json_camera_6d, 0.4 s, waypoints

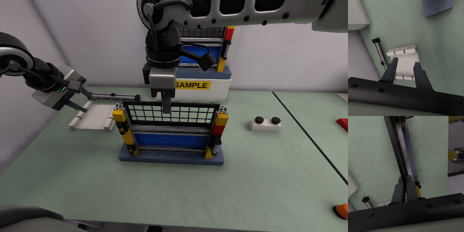R -19 -23 356, 0 71 70, -5 70 -71, 5. L -291 -42 445, 11 35 93, -52 82 -25, 37. Base. Head 15 45. Camera 478, 0 -71 -71
{"right": {"position": [-0.019, -0.023, 0.356], "rotation": [0.999, 0.038, -0.038, -0.054, 0.701, -0.711], "gripper": 0.005}, "left": {"position": [-0.291, -0.042, 0.445], "rotation": [0.848, 0.456, -0.269, -0.519, 0.818, -0.250], "gripper": 0.037}, "base": [0.000, 0.000, 0.000], "head": [0.260, 0.785]}

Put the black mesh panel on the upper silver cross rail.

{"right": {"position": [-0.019, -0.015, 0.364], "rotation": [0.999, 0.038, -0.038, -0.054, 0.701, -0.711], "gripper": 0.000}, "left": {"position": [-0.291, -0.042, 0.445], "rotation": [0.848, 0.456, -0.269, -0.519, 0.818, -0.250], "gripper": 0.037}, "base": [0.000, 0.000, 0.000], "head": [0.260, 0.785]}
